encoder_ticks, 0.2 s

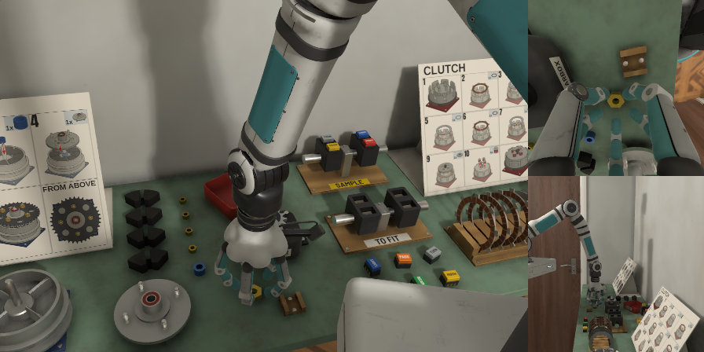R joints -45 48 112 0 20 -92, 386 330 36, 0 0 -100, -74 67 0, 44, tips 0 -30 147, 28 -9 147, 18 24 146, -17 24 146, -28 -9 146. Torso joints 821. Base. Camera -124 272 664, 79 8 -61, 13 -99 4
1533,2594,3323,2047,2275,998,44,0,-30,147,28,-9,147,18,24,146,-17,24,146,-28,-9,146,821,0,0,2048

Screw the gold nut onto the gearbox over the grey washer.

1532,2618,3314,2047,2260,999,44,0,-30,146,29,-9,147,18,24,147,-17,25,147,-29,-9,147,821,0,0,2048
